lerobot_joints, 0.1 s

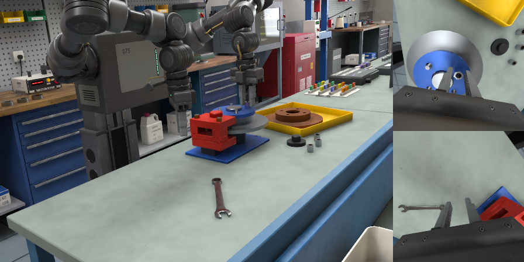R joints 117 23 -111 118 -70 18 130, 460 -160 142, 0 0 -100, -79 61 0, 32. L joints 120 25 -114 118 -68 19 87, 464 181 151, 0 0 -100, 100 -6 0, 28. Torso joints 711. Base. Camera 1210 -950 459, -63 72 -29, 76 64 -7
{"right_j1.pos": 117.2, "right_j2.pos": 23.0, "right_j3.pos": -111.1, "right_j4.pos": 117.5, "right_j5.pos": -69.7, "right_j6.pos": 17.9, "right_j7.pos": 130.4, "right_grip.pos": 29, "left_j1.pos": 120.4, "left_j2.pos": 25.5, "left_j3.pos": -114.5, "left_j4.pos": 118.0, "left_j5.pos": -67.8, "left_j6.pos": 19.2, "left_j7.pos": 87.2, "left_grip.pos": 26, "t1.pos": 711.5, "forward.pos": 0.0, "left.pos": 0.0, "turn_left.pos": 0.0}

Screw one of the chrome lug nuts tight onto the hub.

{"right_j1.pos": 117.4, "right_j2.pos": 23.0, "right_j3.pos": -111.0, "right_j4.pos": 117.5, "right_j5.pos": -69.7, "right_j6.pos": 18.1, "right_j7.pos": 130.4, "right_grip.pos": 29, "left_j1.pos": 119.8, "left_j2.pos": 25.7, "left_j3.pos": -113.1, "left_j4.pos": 117.9, "left_j5.pos": -69.1, "left_j6.pos": 19.2, "left_j7.pos": 114.3, "left_grip.pos": 26, "t1.pos": 710.4, "forward.pos": 0.0, "left.pos": 0.0, "turn_left.pos": 0.0}
